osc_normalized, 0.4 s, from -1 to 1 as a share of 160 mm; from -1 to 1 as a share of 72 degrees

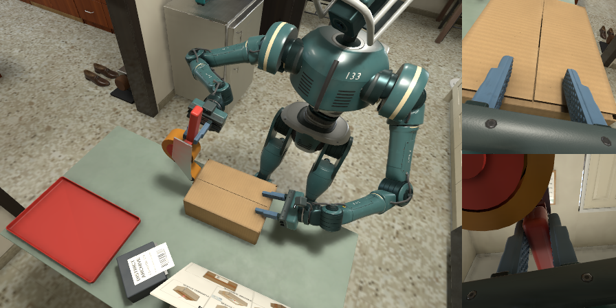R 516 -249 320, 99 13 1, -13 97 -19, 22. L 478 -12 117, 12 -94 -31, -99 -13 0, 56. Base. Camera 910 78 893, -55 -28 -79, -51 86 6

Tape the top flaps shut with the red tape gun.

[-0.027, 0.220, -0.123, -0.058, -0.007, 0.003, 1.00, 0.000, 0.000, 0.000, 0.000, 0.000, 0.000, -0.02, 0.000, 0.000, 0.000]
